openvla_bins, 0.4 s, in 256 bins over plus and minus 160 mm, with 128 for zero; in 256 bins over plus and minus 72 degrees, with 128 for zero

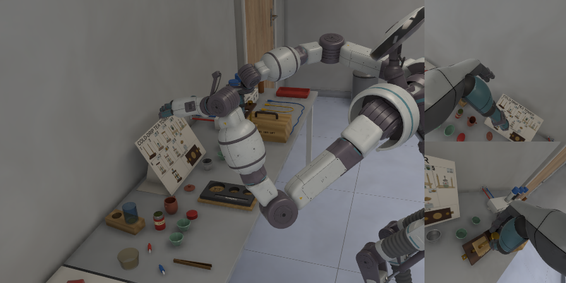R 139 -142 2190, 8 88 47, -19 -44 88, 17, tips 20 38 153, 35 74 154, 9 76 154. L -113 -122 1675, -16 4 99, 97 -17 17, 119, tips 21 14 152, 30 -130 154, 6 -130 154. Base. Camera 1189, -8 -88 -47

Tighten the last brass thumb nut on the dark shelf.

128 128 128 129 139 133 4 129 132 127 127 126 128 128 127 128 128 128 128 128 128 128 255 128 128 128 128 128 128 128 128 128 128 128 128
